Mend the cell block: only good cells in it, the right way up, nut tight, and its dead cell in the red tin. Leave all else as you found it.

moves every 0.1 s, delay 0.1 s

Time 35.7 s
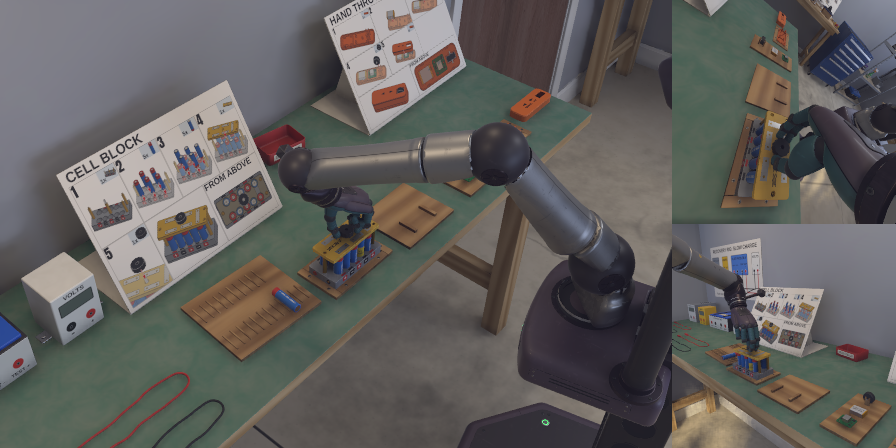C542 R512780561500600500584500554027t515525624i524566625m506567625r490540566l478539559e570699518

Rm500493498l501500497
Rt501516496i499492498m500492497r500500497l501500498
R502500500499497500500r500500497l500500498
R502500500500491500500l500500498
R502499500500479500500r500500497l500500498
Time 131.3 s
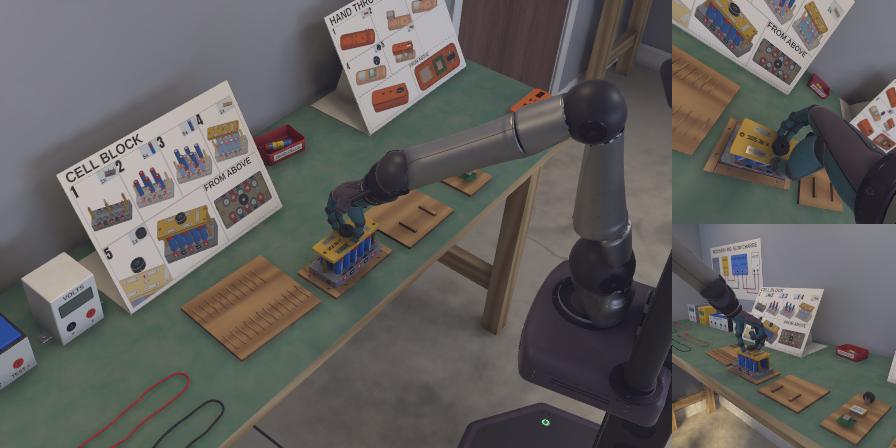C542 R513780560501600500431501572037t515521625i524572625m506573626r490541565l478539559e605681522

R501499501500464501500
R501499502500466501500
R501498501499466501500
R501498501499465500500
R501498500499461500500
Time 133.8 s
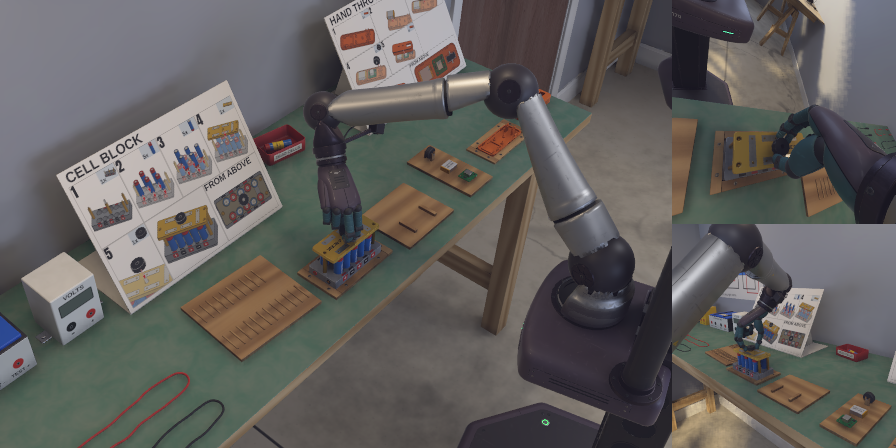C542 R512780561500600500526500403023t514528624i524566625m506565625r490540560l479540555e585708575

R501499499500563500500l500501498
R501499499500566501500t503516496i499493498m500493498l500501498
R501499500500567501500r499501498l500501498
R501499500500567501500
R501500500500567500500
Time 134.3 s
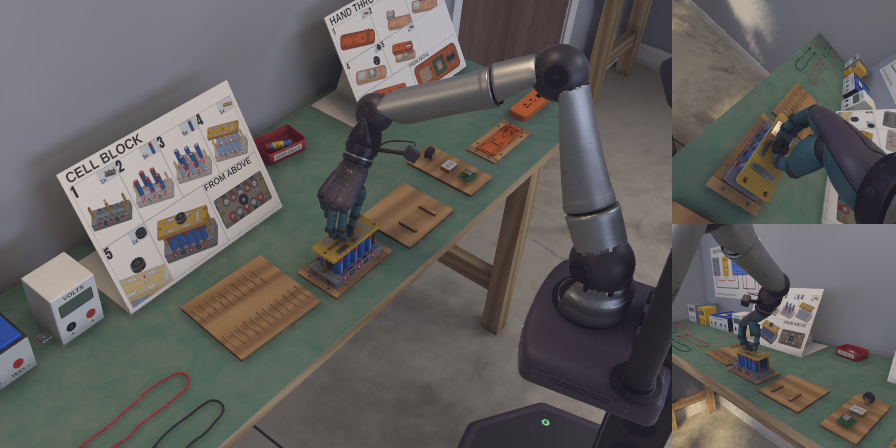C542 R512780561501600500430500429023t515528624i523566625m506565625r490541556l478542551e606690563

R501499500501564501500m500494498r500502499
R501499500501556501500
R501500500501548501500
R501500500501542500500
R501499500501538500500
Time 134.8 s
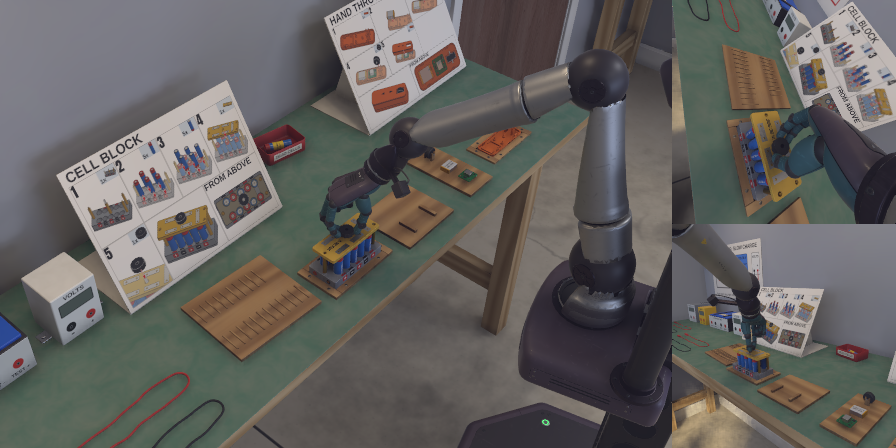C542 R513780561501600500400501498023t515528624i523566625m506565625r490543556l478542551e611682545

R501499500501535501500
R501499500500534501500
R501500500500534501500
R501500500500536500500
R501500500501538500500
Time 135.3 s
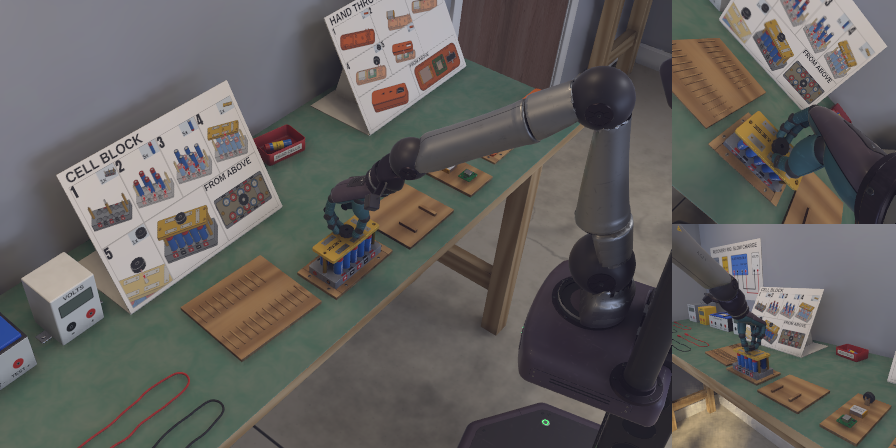C542 R513780560500600499413500549023t516528624i524566625m506565625r490543556l478542551e609680529

R500499501501540500500
R500499501501547500500
R500499501500556500500
R500499501501563500500
R501499501501566500500
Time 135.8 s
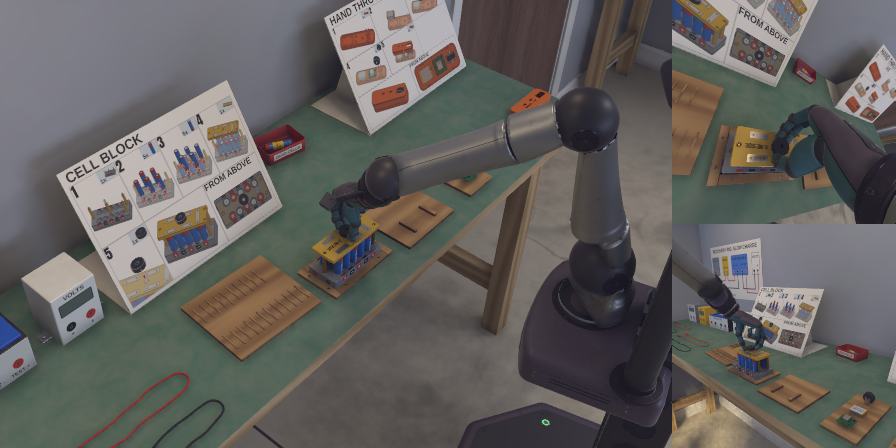C542 R512780561499600500474500596023t515528624i523566625m506565625r490543556l478542551e597684516

R501500501500567499500
R501500501500568499500
R501500501499568499500
R502500500499567499500t501515496m500495498
R502500500499552500500t501507498i500497499m500497499
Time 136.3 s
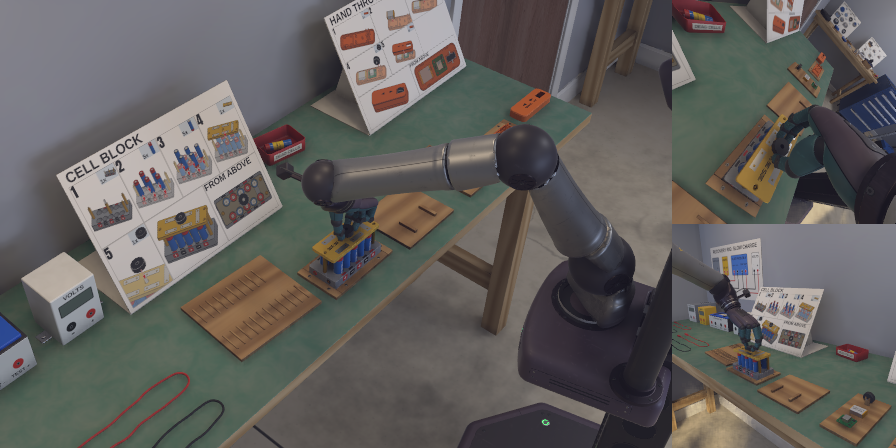C542 R512780561499600501568500574023t515528624i523566625m506565625r490543556l478542551e574697511

R501500500499530499500t501499500i500501500m500501500
R502499500499497500500t501497500i500503500m500502500
R501500500498466500500t501496500i500505500m500504500
R502499500499444500500t501495500i500506500m500506500r500499502l500499501
R502500500499434499500i500503500r500498506l500500503
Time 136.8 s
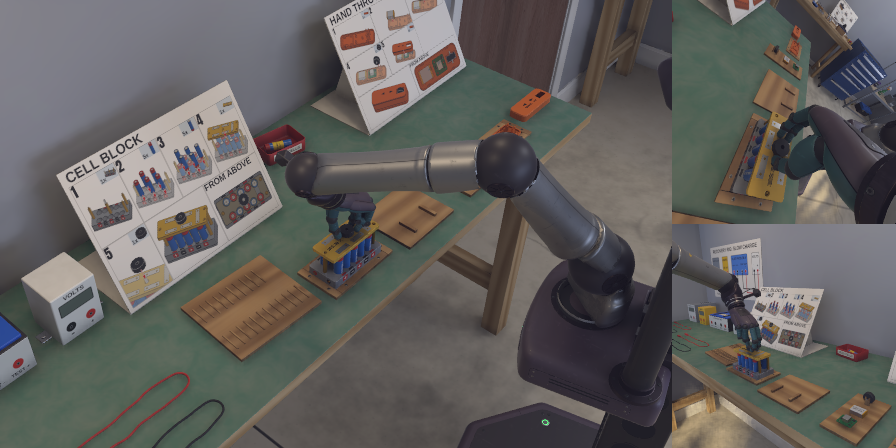C542 R512780561499600500569500573030t515524624i524570625m506568625r490543556l478542551e572699511

R501500499500431499500t500498500r500499504l500499504
R501500499500431500500r500497505l501497504
R501500499500431500500i500500501r500498504l501498505
R501500499500431501500
R501499499500438501500r500500502
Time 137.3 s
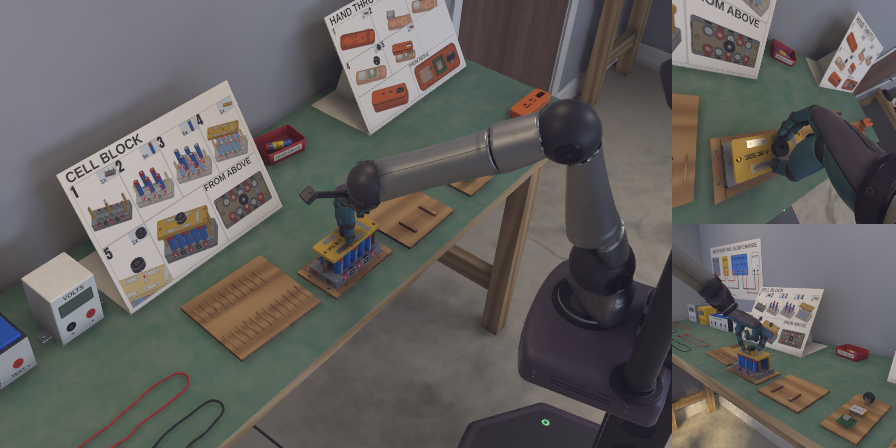C542 R512780561501600500474500596036t515521624i524572625m506573625r490539563l479539557e594685514

R502499499500448501500r500500502l500500502
R502499500500457501500
R502499500500461501500r500501501
R501499501500464501500r500501501
R501499502500466501500
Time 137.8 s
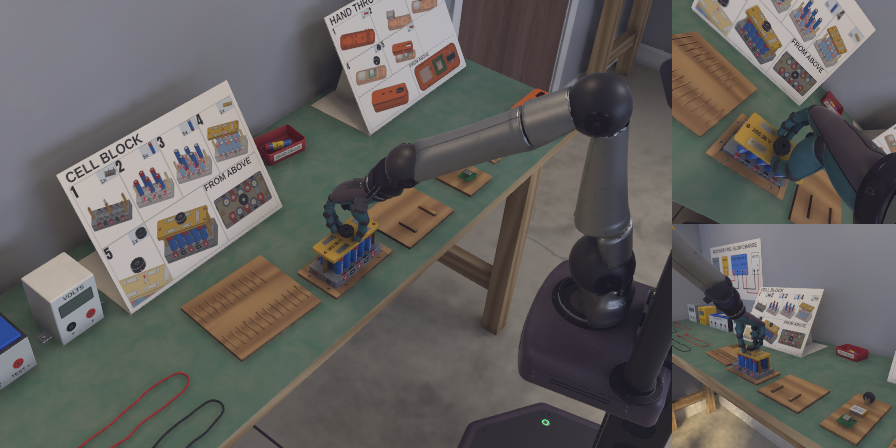C542 R513781560501600500415501553036t515521624i524572626m506573625r490540566l478539560e607680525

R501499502499467500500
R501498501499467500500
R500498501499464501500
R500498500499460501500
R500499500499457501500
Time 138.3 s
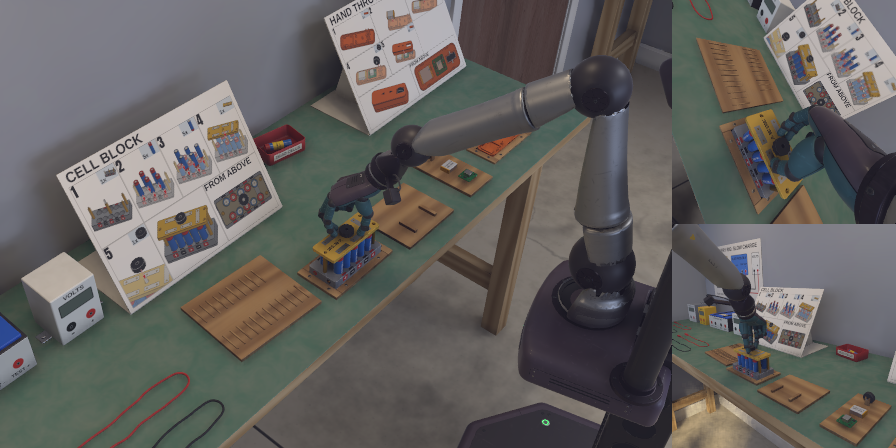C542 R513781561501600501400501504036t515521624i524572626m506573625r490540566l478539560e610680538

R500498500499449501500
R500498500498441501500
R501498501498434500500
R501499501498432500500
R502500501499431500500
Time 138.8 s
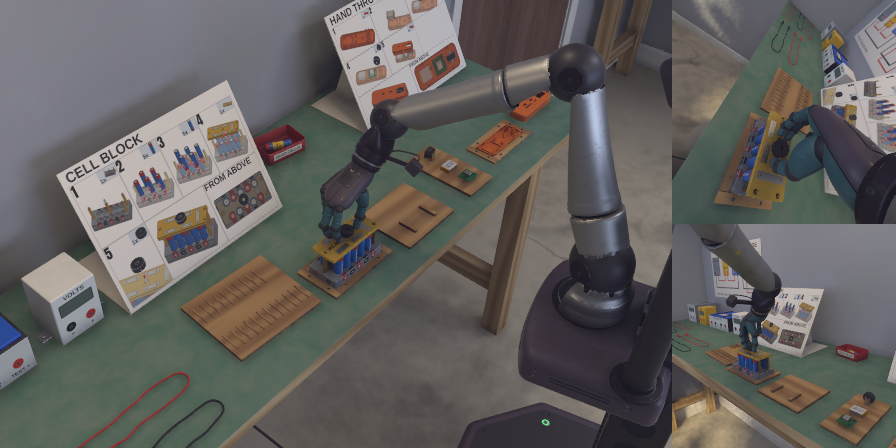C542 R512780560500600501430501428036t515521624i524572626m506573625r490540566l478539560e606688559

R502500500499431500500t500504500i500495500m500497500
R502500501500431499500t500505500i500494500m500495500
R501500500500433499500i500493500
R501500500500450498500t500504500m500495500
R501500500500473498500t500504500m500496500
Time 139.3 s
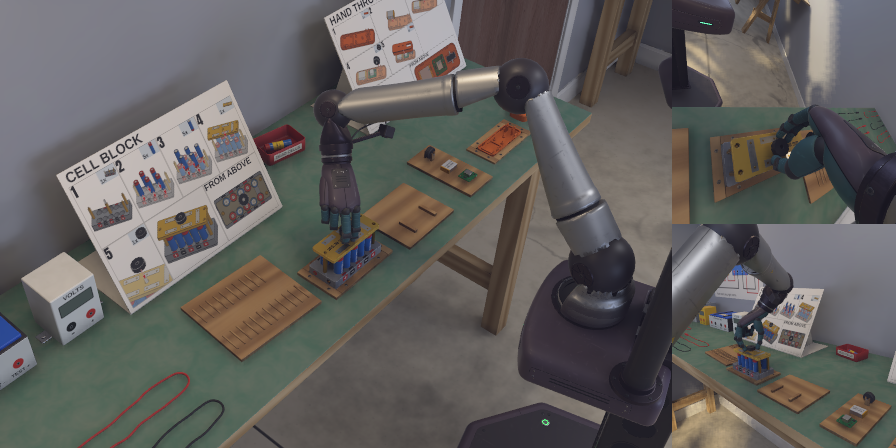C542 R512780561499600500531500405027t515525624i524566626m506567625r490540566l478539560e585707575

Rt500505499i500496499m500499499r500500499l500500499
Rt500510497i499493498m500497498r500500497l501500497
Rt500511497
Rt500512497i499492498m500495499r500500497
Rr500500497l501500497
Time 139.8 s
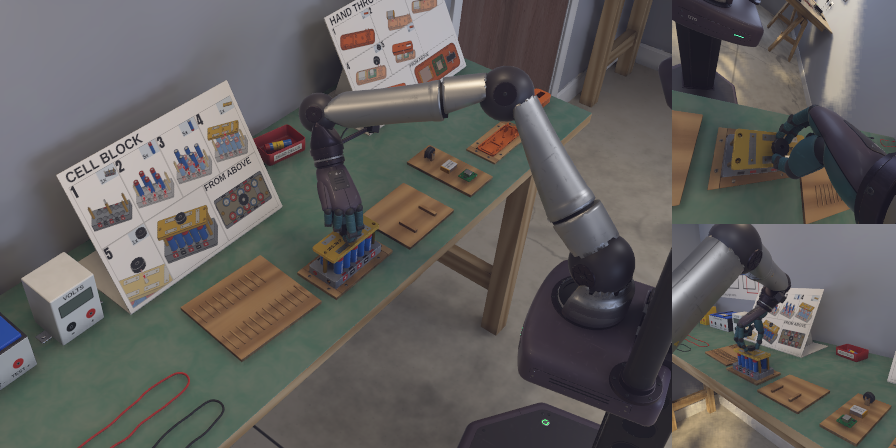C542 R512780561500600500539500408023t515527624i524565626m506566624r490540563l479539557e583709574

Ri499492498m500495499
R501500499t501512497r500500497
Rr500500497l500500498
hold
Rr500501497l500501498
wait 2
R501499499500505500500t501514496i499492497r499501499l500501499
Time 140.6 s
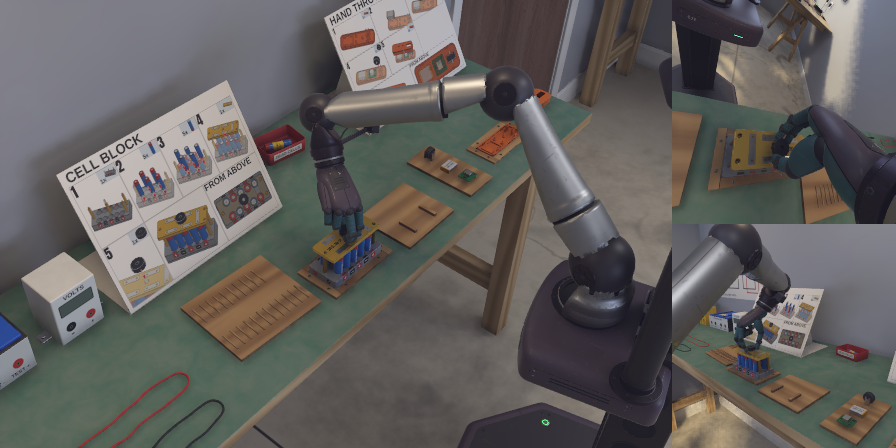C542 R512780561501600500539500408023t515527624i524564626m506565625r491541558l479540553e583709574

R501499499500514500500t501516495i498491497m500495498
R501499499500532501500t501517495r499501499l500501499
R501499500500549501500r500501499l500501499
R501499500500561501500m500495498
R501499500500566500500r500502499
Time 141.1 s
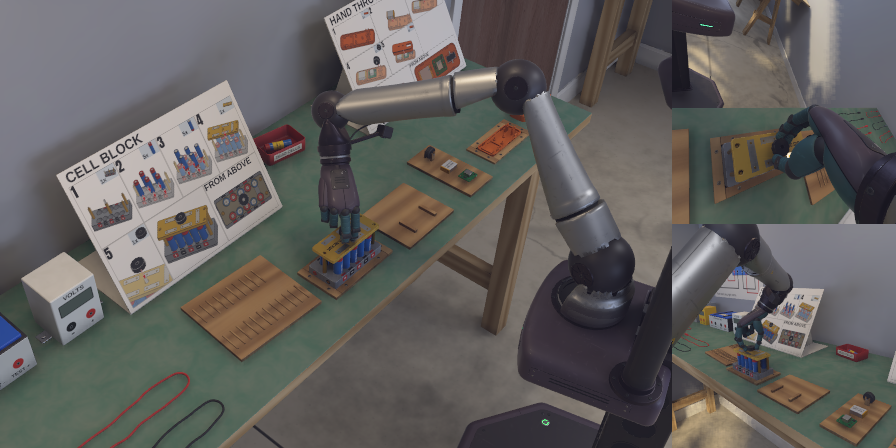C542 R512781560500600500508500400022t514527624i524564625m506565624r490542556l478541551e590704574

R501499500500567500500
R501499500500567501500
R501499500500567501500t504517495
R501499500500565501500
R501499500501557501500
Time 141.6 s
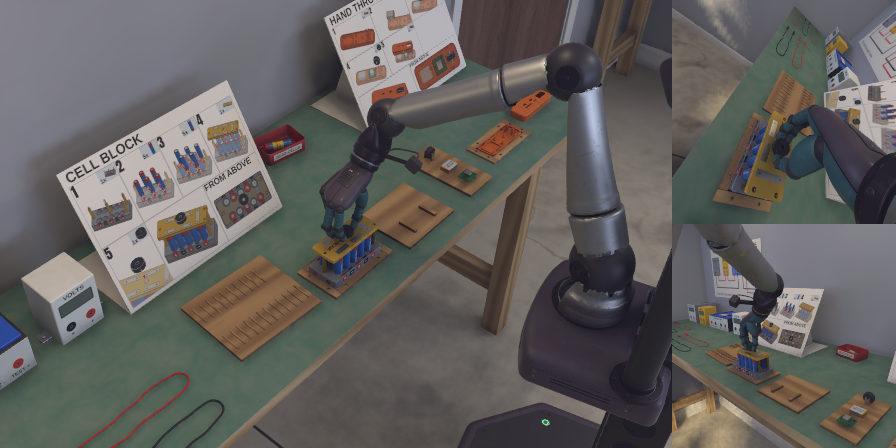C542 R512781560501600500414500448022t514527624i524564625m506565624r490543556l478542551e609685554

R501500500501549500500
R501500500501543500500
R501500500501539500500
R502499500501536500500
R501499499500534500500
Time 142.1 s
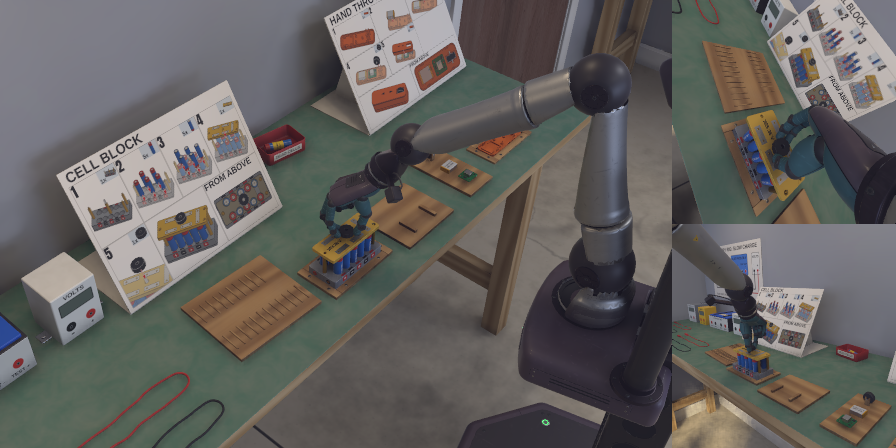C542 R512781560501600500401501512022t514528624i524564625m506565624r490543556l478542551e610680538

R501500499500533500500
R501500500500535500500t504516496i499490497m500493498
R501499500501537500500
R501499500501539500500
R501499500501544499500
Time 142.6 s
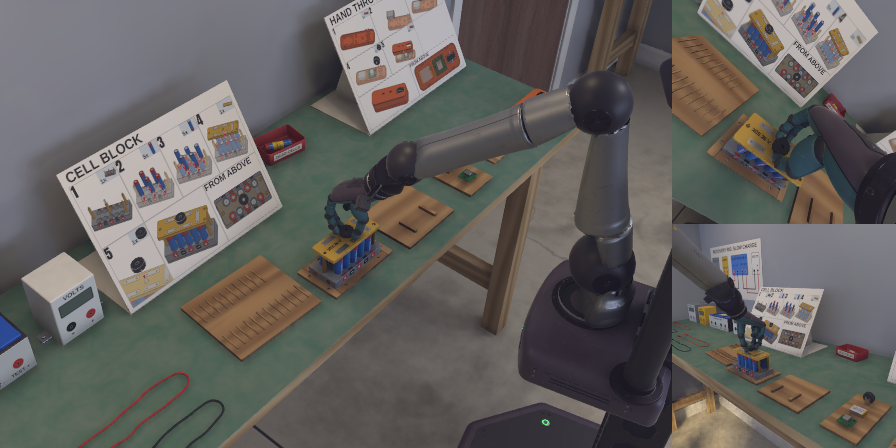C542 R512781560500600499420501560022t514528624i524564625m506565625r490543556l478542551e607680525

R501499500501553499500
R501499500501561499500
R501499500502566499500
R501499500501567499500
R501499500501567499500
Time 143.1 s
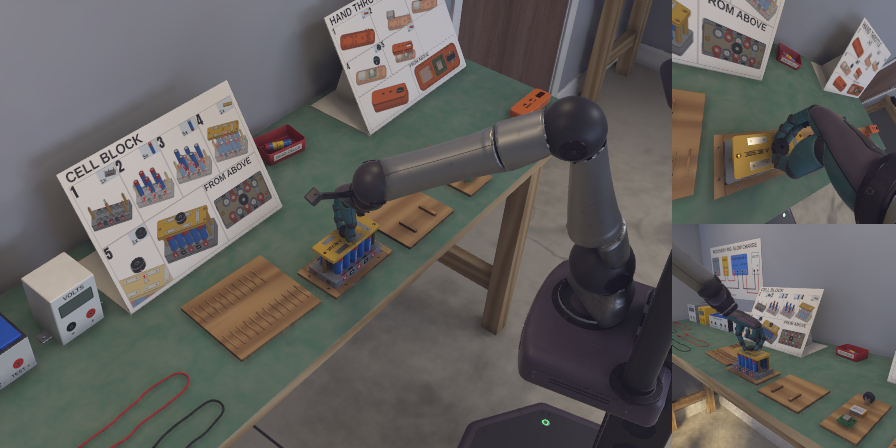C542 R512781561499600500498500600022t515527624i525564625m507565625r490543556l478542551e589688512

R501499500500567499500
R501500500499567499500t505517495m499494498
R501500500499557499500t503509498i499495499m500497499
R501499500499537499500t500501500i500499500m500499500
R501499500499508499500t500498500i500502500m501502500
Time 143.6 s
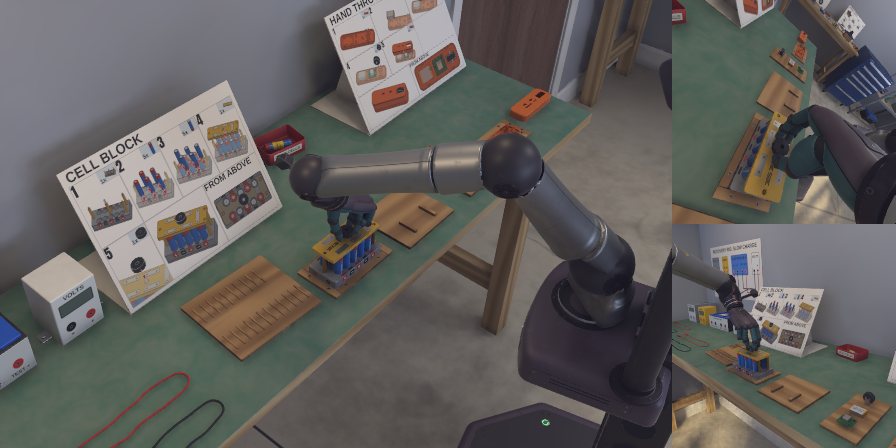C542 R512781561499600501576500565022t515527624i525564625m506565625r490543556l478542551e572699510

R501499500499475499500t500496500i500504500m500504500
R501500500499449499500t501494500i500508500m500506500r500499502l500499501
R502499499500436500500i499507500m500506500r500498504l500498504
R502499499500431500500t500498500i499504500m500504500r500496505l501497504
R501499499500431500500m500501500r500498506l501499505
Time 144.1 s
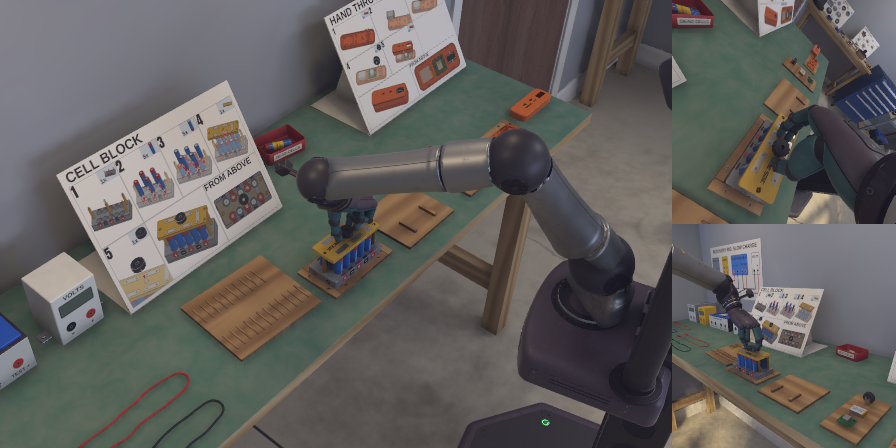C542 R512781561500600500541500591036t515521624i524572626m507572625r490542558l478540553e584691510

R501500499500431500500r500500504
R501500499501431500500r500501503l500500503
R502500499501435500500r500500502
R502499500501445501500r500500502l500500502
R502499500500454501500r500500502
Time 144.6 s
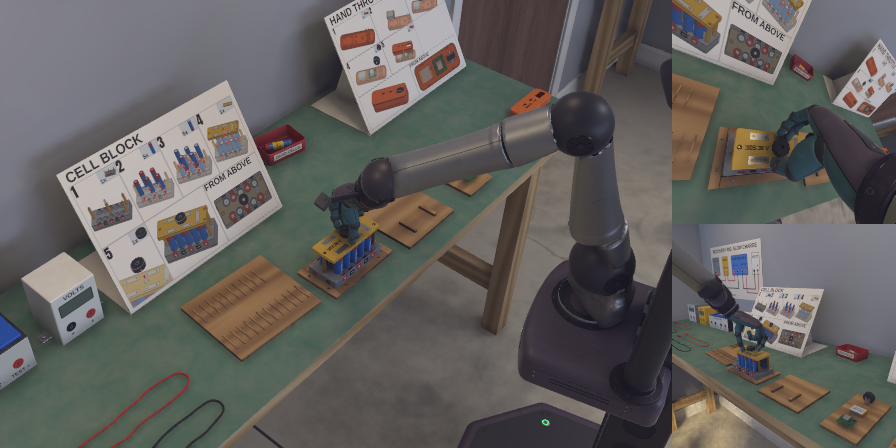C542 R512781560501600500451501587036t515521624i524572626m507572625r490541564l478539558e601682518

R501499500500460501500
R501499501500463500500
R501498502500465501500
R501498502500466501500
R501498502500466501500
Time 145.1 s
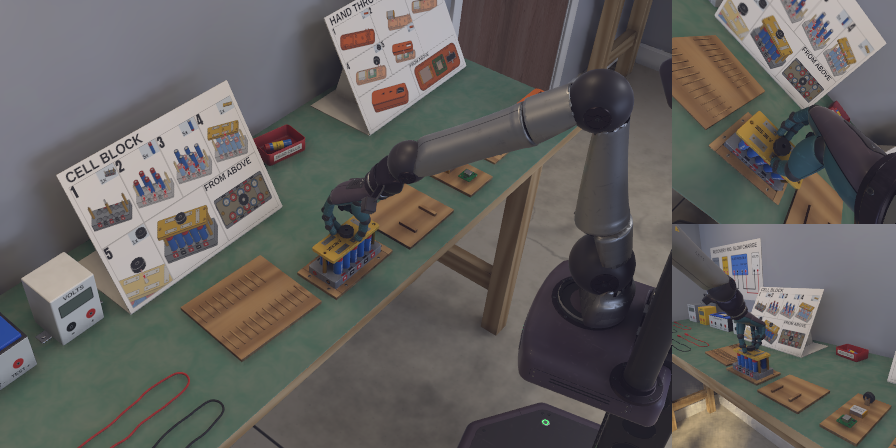C542 R513781560501600500409501542036t515521624i524572626m507572625r490541566l478539559e608680529

R501499501499464500500
R500499500499460500500
R500499500499457501500
R500498500499450501500
R500498500498442501500
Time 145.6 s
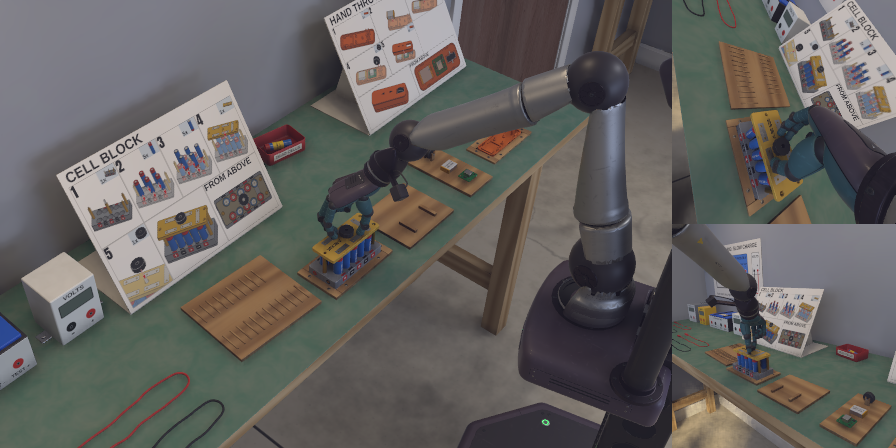C542 R513781560501600501401501487036t515521624i524572626m507572625r490541566l478539559e610682544

R500498500498435500500
R501499500498432500500
R502499500499431500500
R502500501499431500500t500501500i500498500
R502500501499431499500t500505500i500494500m500496500
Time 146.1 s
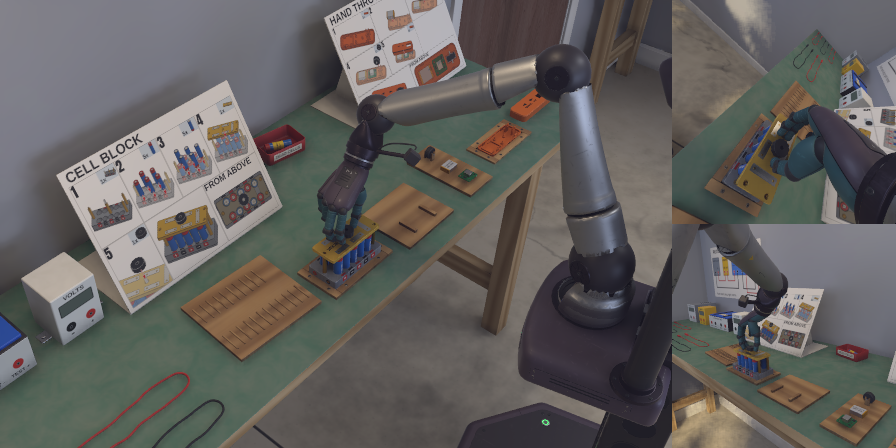C542 R512781560500600501452500412036t515521624i524572626m507572625r490541566l478539559e601693567

R501500501500432499500
R501500501500446498500t500504500i500494500m500496500
R501500500500468498500t500504500m500496500
R502500500t500502500m500499500
Rt500508498i499495498m500497499r500500498l501500499
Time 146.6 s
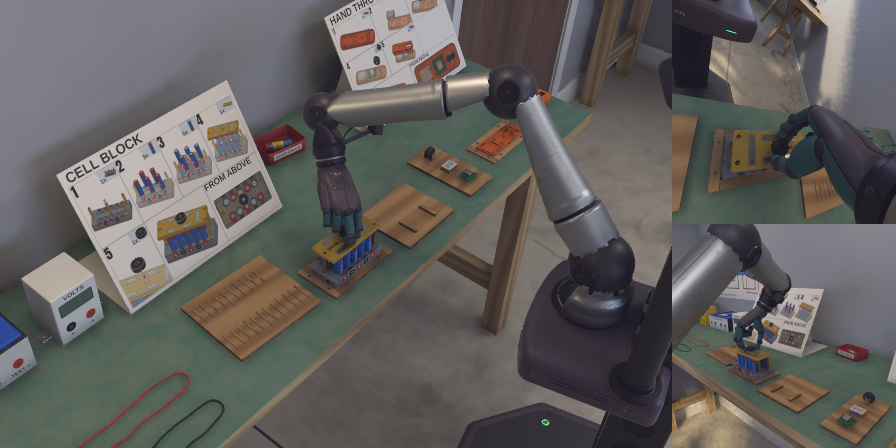C542 R512781560499600500536500407027t515525624i524566626m507568625r490541566l478539559e584708574

Rt501515496i499492497m499495498r500500497l501500497
R501499500500500500500t502516495i499492497
R501499500500504500500t502517496i499490498m500494498r500500497
R501499499500509500500t502516496m500494498r500500497l500500498
R501499499500524500500l501500498
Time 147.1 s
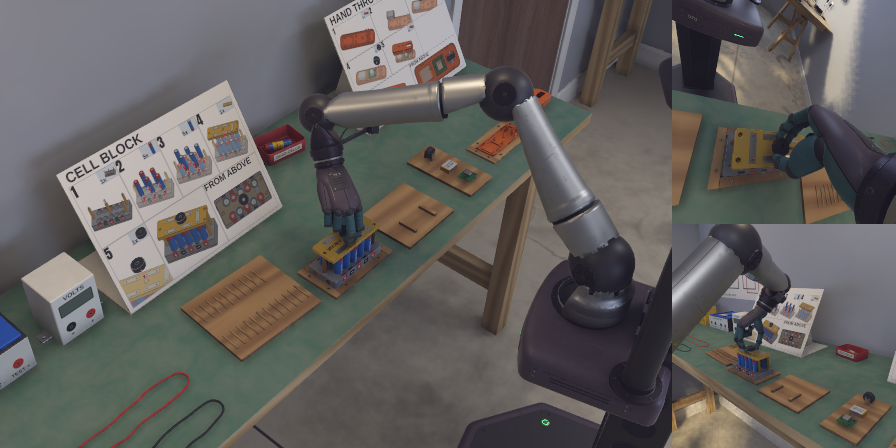C542 R512781561500600500538500408023t515528624i524565625m506566624r490540563l479539556e583709574

R501499499500543500500r500500497l500501498
R502499500500558501500i498491497l500501498
R502499500500565501500
R501499500500566501500t503517495r500501497l500501498
R501499500500567500500
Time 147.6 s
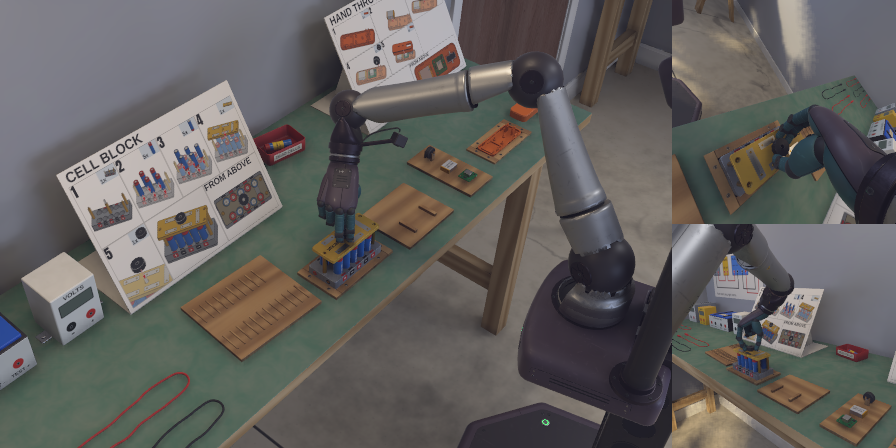C542 R512781560500600500476500403023t514527624i524564625m506565624r490540559l479540553e596698572

R501499500500567500500
R501500500500567500500
R501499500500561501500r499501499l500501499
R501499500501552501500
R502500500501545501500
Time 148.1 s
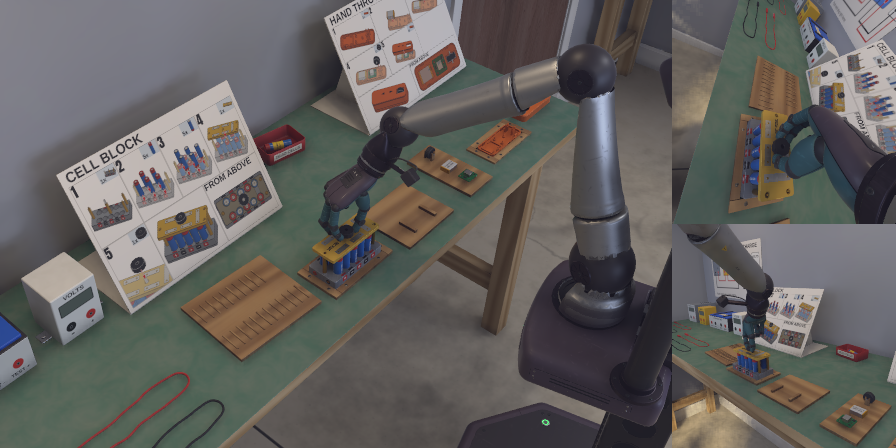C542 R512781561501600499406501467022t514527624i524565625m506565624r490542557l478541552e609684552

R501499499501540500500
R501499499501537500500
R501499499501534500500
R501499499501533500500
R501500499501533500500
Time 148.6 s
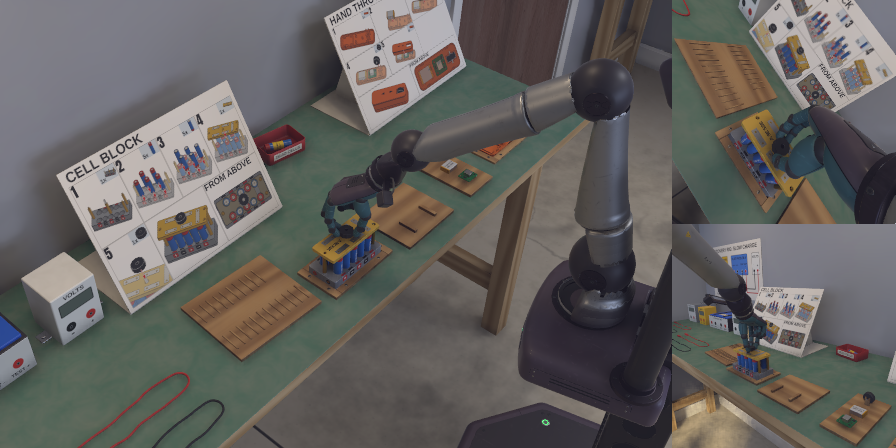C542 R512781560501600499404501528022t515528624i524565625m506565624r490542556l478542551e610680534

R501500500501536500500
R501499500501538500500
R501499500501541500500t504515496i498490497r500501500
R501499500501548500500
R501499501501557499500
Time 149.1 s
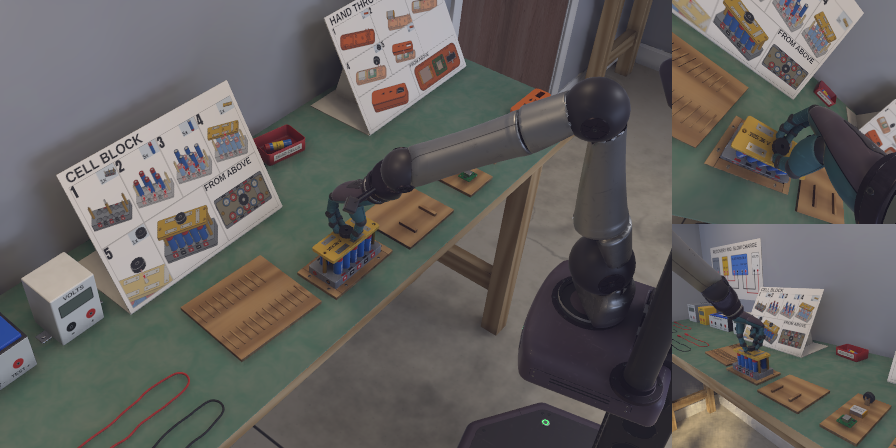C542 R512781560500600499432501574022t514528624i524565625m506566624r490542556l478542551e605681522

R501499500501564499500
R500499500501566499500
R501499500501567499500
R501499500500567499500
R501499500500567499500
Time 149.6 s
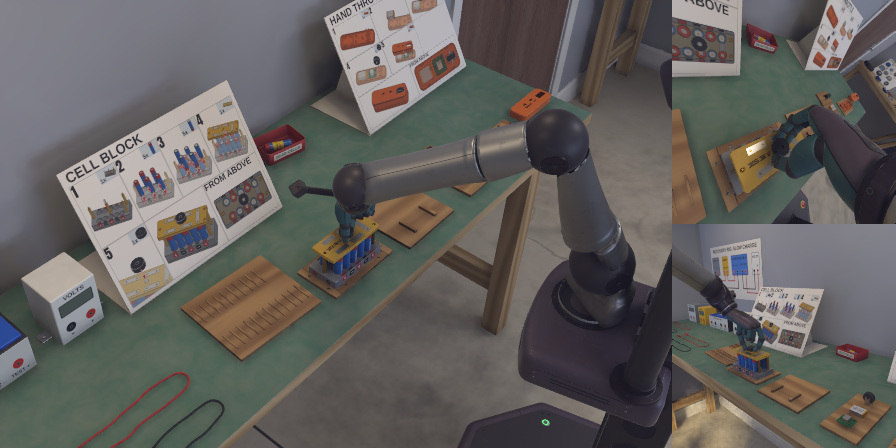C542 R512781560499600500528500596023t515528624i524565625m506565624r490543556l478542551e582692510

R501499500500564499500t502513497i499492498m500496499
R501499500499548499500t501505499i500497499m500498499
R501499500499525499500t500499500i500501500m500501500
R501499500499490499500t501497500i500503500m500503500
R501499500499460499500t501495500i500505500m500505500
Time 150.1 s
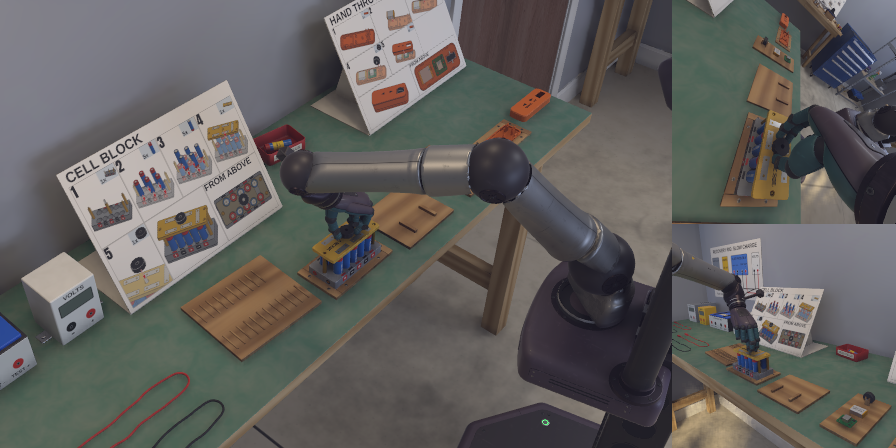C542 R512781561499600501584500555024t514527624i524566625m506566625r490543556l478542551e569702511

R502499499500440499500t501495500i500506500m500506500r500500503l500500502
R502499500500433500500t500497500r500499504l501498505
R502499500500431500500m500502501r500498507l501496505
R501499500500431500500l501498505
R501500499501431500500r500500503l500500503
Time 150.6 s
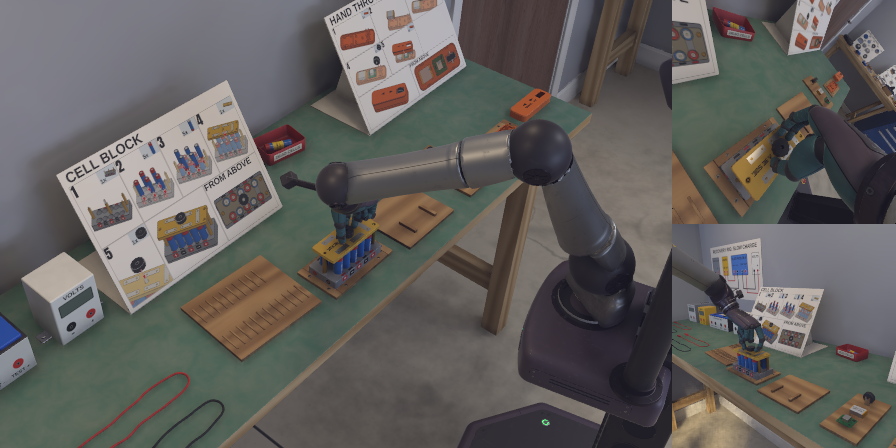C542 R512781561500600499511501599036t515521624i524573625m506573625r490541562l479539556e590687512

R501500499501432500500r500500502l500500503
R502499499501440501500r500500502
R502499500500450501500
R502499500500458501500
R501499501500461500500r500499501
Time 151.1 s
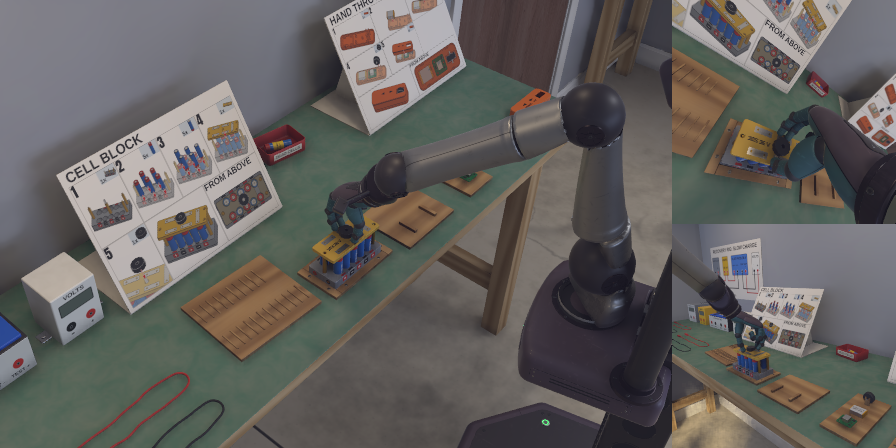C542 R512781560500600500433501574036t515521624i524573625m506572626r490541565l478539559e604681521

R501499502500464500500
R501499502500466501500
R501499502500467501500
R501499501500467501500
R501499500499463500500
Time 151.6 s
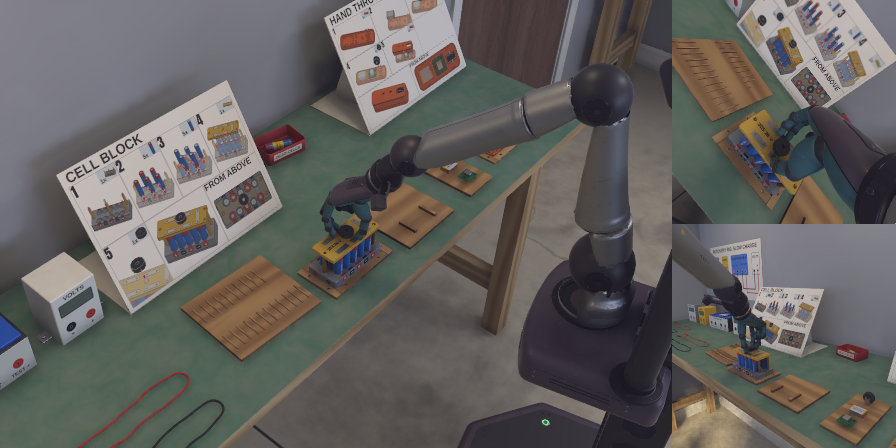C542 R513781560501600501403501523036t515521624i524573625m506572625r490540566l478539559e610680536

R501499500499459500500
R501498500499455501500
R500498500499447501500i500499500
R500498500499439501500
R501499501499434500500
